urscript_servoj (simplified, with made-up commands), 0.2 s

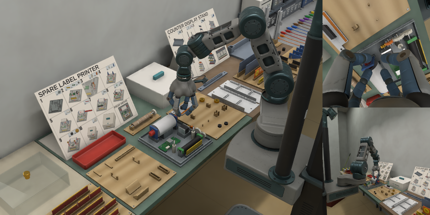R joints 62 -93 22 108 -1 49 -70, 458 46 109, 0 1 -100, -20 98 1, 36, tips 0 -27 158, 27 0 157, 0 27 157, -27 0 157. Torso joints 578. Base. Camera -374 1217 1130, 51 -64 -58, -77 -64 2
servoj([1.0879, -1.6227, 0.3911, 1.8918, -0.0116, 0.8564, -1.2254])
rq_move(198)
set_thumb([0.000, -0.027, 0.158])
set_index([0.027, 0.000, 0.157])
set_middle([0.000, 0.027, 0.157])
set_ring([-0.027, 0.000, 0.157])
set_torso([0.578])
set_base([0.000, 0.000, 0.0000])

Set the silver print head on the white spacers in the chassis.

servoj([1.1174, -1.4908, 0.4277, 1.8389, -0.0005, 0.8718, -1.6364])
rq_move(197)
set_thumb([0.000, -0.028, 0.157])
set_index([0.027, 0.000, 0.158])
set_ring([-0.028, 0.000, 0.158])
set_base([0.000, 0.000, 0.0003])
